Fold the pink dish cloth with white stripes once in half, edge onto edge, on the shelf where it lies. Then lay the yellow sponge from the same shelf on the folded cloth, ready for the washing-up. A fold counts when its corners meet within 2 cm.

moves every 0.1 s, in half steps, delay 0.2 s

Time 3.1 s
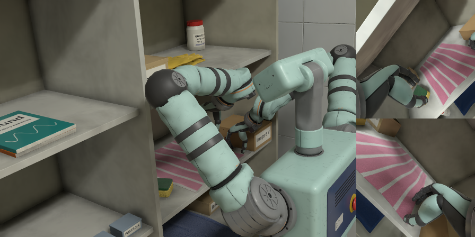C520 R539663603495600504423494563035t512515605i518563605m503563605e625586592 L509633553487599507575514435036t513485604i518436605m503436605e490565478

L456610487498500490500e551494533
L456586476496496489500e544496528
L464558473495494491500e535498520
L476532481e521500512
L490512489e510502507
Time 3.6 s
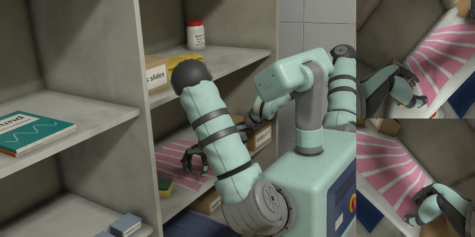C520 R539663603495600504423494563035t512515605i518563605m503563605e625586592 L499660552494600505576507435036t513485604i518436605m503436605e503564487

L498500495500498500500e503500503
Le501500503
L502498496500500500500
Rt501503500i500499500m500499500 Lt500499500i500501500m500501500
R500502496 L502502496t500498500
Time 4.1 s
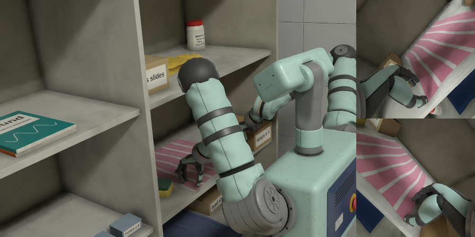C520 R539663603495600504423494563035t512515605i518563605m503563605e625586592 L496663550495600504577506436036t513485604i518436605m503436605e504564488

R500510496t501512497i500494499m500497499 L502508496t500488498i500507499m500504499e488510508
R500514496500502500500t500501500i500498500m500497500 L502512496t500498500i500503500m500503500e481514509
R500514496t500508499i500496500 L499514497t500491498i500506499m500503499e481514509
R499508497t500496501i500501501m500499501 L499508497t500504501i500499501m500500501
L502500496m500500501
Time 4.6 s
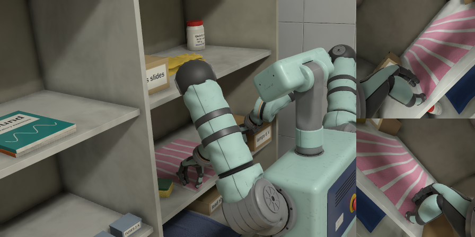C520 R539666603495600504423494564026t513522604i518560605m503561605e623586593 L497666550495600504577506436026t513479604i518441605m504439605e501566489

Rt500495500
Rt500494501 Lt500505501
Rt500494501 Lt500506501
R502500496t500494501
Rt500494501 L499502497t500506501
Lt500506501
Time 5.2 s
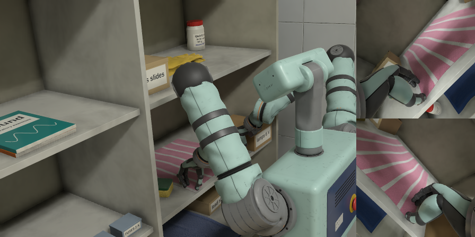C520 R539666603495600504423494564027t512520604i518560606m503560606e622586593 L497666550495600504577506436028t513480604i518440606m504440606e501566490

R502502496t500493501 L502502496t500506501
hold
Rt501495501i500498500m500498500 Lt500504501i500503500m500502500
Rt501499501m500499500 Lt500501500
Rt501504499i500495499m500498499 Lt500495499i500505499m500503499
Rt501510498i500493498m500496499 Lt501490498i500507498m500504499
Rt502513497i500491498m500495499 Lt501487497i500509497m500505498
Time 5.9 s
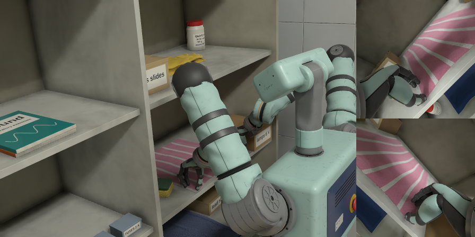C520 R539666602496600504423494564025t512521604i518558605m504559605e622586593 L497666550495600504577506436024t512479604i518443606m504442605e501566490

Rm500496499
Rt501507498i500495499m500497499 Lt501493498m500503499
R501500498t500502500i500498500m500497500 Lt500498500i500501500m500502500
R502500496t499498501i500501500m500499500 L500500496t500501501i500499501m500501501
R502500496t499495502i500502501m500500501 Lt500504502i500498502m500500501
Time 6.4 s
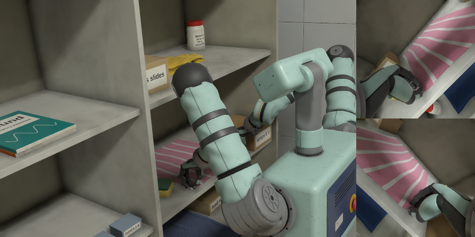C520 R539667603495600504423494564004t514534601i518548603m504552604e622586593 L496667551495600504577506436005t514467601i518451603m504447604e501567490

Lt499505502
R501502498t499494502i500502501 L501502498
Ri500502501 Lt499505502
Rt499494502 Li500499501
hold
Rt500499501i500499500m500499500 Lt500500501i500502499m500502500
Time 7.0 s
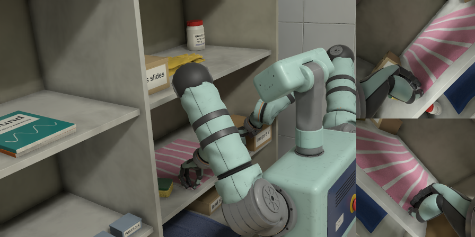C520 R539667603495600504423494564007t513532602i518550604m504552604e622586593 L497667550495600504577506436007t513468603i518450605m504447605e501567490

Rt500503500i500496499m500498500 Li500502499
Rt501506498i500495498m500497499 L499502497t500501500
R501502498i500495498m500497499 L499502497
Rt500505499m500497500 Lt500498499i500503499m500503499
Lt501493498i500505499m500504499
hold
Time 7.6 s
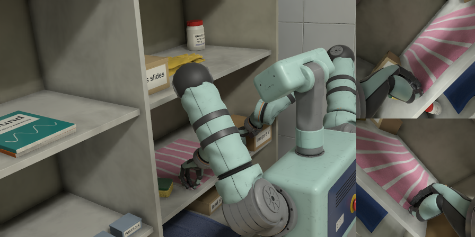C520 R539667603495600504423494564000t514535602i518547603m504549603e622586593 L497667550495600504577506436003t513467602i518454603m504450604e501567490

Ri499495499m500498500
Rt501505498 L499502497t500496499i499503499m500502500
Lm500502500
Ri500494499m500498500 Lt501496499i500504499m500502500
Rt501506498i500494498 Lt501496499m500502500
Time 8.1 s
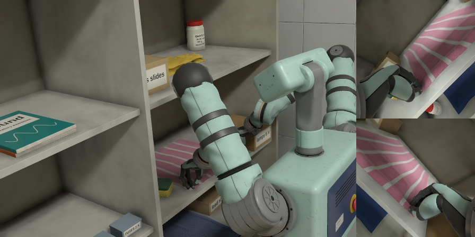C520 R539667602495600504423494564000t513535602i517547604m504547604e622586593 L497667550495600504577506436000t513463602i517456603m504453604e501567490

hold
Rt501507498 Lt501495498
Ri499494498 Li499504499m500502500
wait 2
R504488495501500498500m500498500 L502490495499500497500t502494498i500505498m500502499
R510470491i500493498 L509470491498500495500
R515452487501500498500t501507497m500498499 L513452486498500495500
R518440479t501508497m500498499 L517442481498500495500i499505498m500502500e485478454
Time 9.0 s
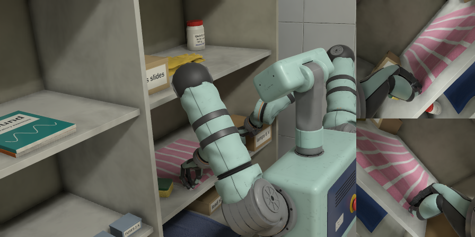C520 R539665602496600504423494564000t513535603i517547604m504546604e625586592 L497666550496600503577505436000t512462602i518456604m504455604e500565487

R524432476501500498500i499493497 L524434476498498495500t500507503i500497501m500497502e481480450
R521448478 L520448480498498495500t501503503i500502502m500502502e491484461
R509478489501500498500 L509478491t501501502m500503501
Lt501497500
Lt501494498i499504498m500502499
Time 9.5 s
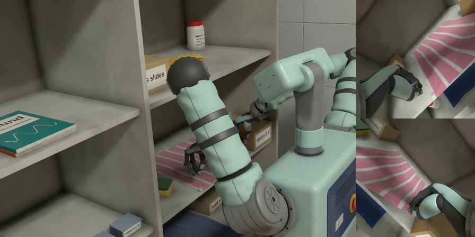C520 R544652598497600505423495564000t512535603i517547605m504546604e635589590 L502652546501600502578500437000t513466605i518456606m504456606e498560477

Lt501489496i499507497m500503498
Lt500496499i499503499m500501500
hold
Lt501497499
Lm500501499
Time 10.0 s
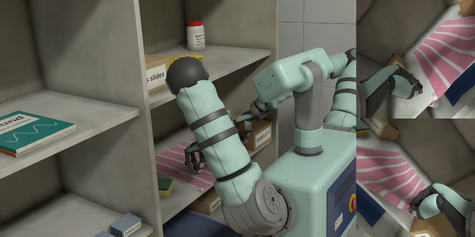C520 R544652598497600504423495564000t512535603i517547605m504546604e635589590 L502652546501600501578500437000t512464604i518457605m503458605e498560477

Li500504499
Li500503499
L500506500498504499500t501501500i500499500m500496501
L502514501496510498500t501510500i500488501m500488501
L503518503495512496500t501516500i500484500m500485500
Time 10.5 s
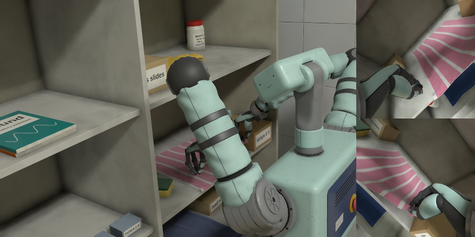C520 R544652598497600504423495564000t512535603i517547605m504546604e635589590 L502652546501600501577500437000t512464604i518457606m503458605e498561478

L503520503495514496500t500515500i500484500m500487500
L502524505495514496500i500492499m500492500
L502524505495514496500m500496500
L503522503496510498500
L502520501498506499500
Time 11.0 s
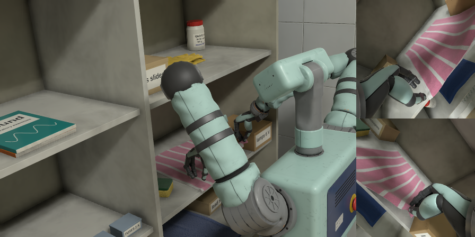C520 R544652598497600504423495564000t512535603i517547605m504546604e635589590 L503659548505600495568493427027t513481604i518440605m503441605e493565482

L503518499
L502518496
L500516496
L499510497
R497504501 L496504498
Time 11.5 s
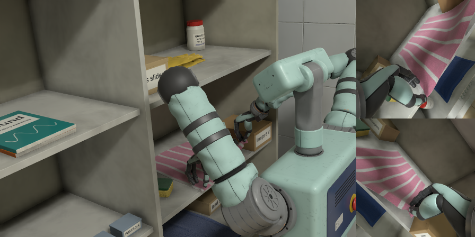C520 R544652598497600504423495564000t512535603i517547605m504546604e635589590 L503665549505600494566492425028t513481604i518440605m503440605e492568485

R494510504 L492500499500496500500
R491516505 L489498500500494500500
R489520504499498502500 L488498501500494500500
R489522506 L487498501500494500500i500499500m500499500
R490522509 L487498501500494500500
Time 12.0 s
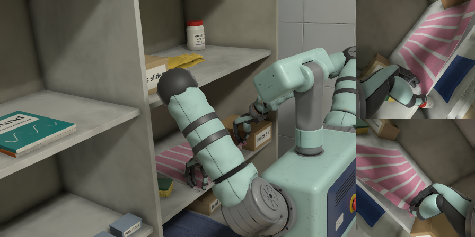C520 R543655600497600504423495564000t512535603i517547605m504546604e631587590 L501666549505600494568492427028t513481604i518441605m503440605e492569486

R490520509501500503500 L487498501502494501500
R490518507 L489498500502494501500
R494514504 L491496500500496500500
R495510502 L492496499500496500500
R496504500
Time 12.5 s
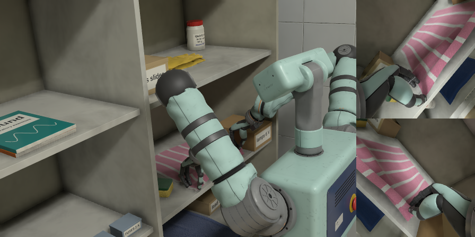C520 R540662603496600504423494563000t512535603i517547605m504546604e626586592 L498666551506600495572492431029t513481604i518440605m503440605e491569486

L499498497
hold
hold
hold
R502498496
L502498496504500502500
